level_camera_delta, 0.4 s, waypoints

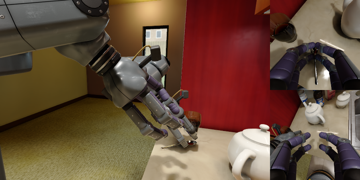R 78 143 346, 70 69 18, -4 28 -96, 26, tips 22 -23 176, 22 23 176, -22 23 176, -22 -23 176. L 190 282 520, 60 80 8, 13 0 -99, 0, tips 22 9 177, 22 -8 177, -22 -12 177, -22 10 177. Camera 314, 0 21 98, 100 -1 0

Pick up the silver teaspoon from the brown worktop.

R501500500500500500501t500500501i500500500m500500500r500500500 L500496500500500500501t500498498i500505497m500507497r500494497
